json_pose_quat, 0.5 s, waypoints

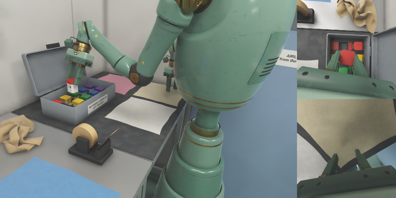R 264 -69 60, 0 0 -100, 0 -100 0, 49. L 404 405 148, -11 41 -91, 97 23 -1, 37. Base. Camera -351 743 455, 63 -66 -42, -69 -72 9
{"right": {"position": [0.264, -0.069, 0.060], "rotation": [0.001, -1.000, 0.000, 0.001], "gripper": 0.049}, "left": {"position": [0.404, 0.405, 0.148], "rotation": [0.172, -0.605, -0.766, -0.130], "gripper": 0.037}, "base": [0.000, 0.000, 0.000]}

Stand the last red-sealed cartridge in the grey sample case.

{"right": {"rotation": [0.002, -1.000, 0.000, 0.001]}, "left": {"position": [0.384, 0.437, 0.114], "rotation": [0.184, -0.528, -0.822, -0.113], "gripper": 0.032}}
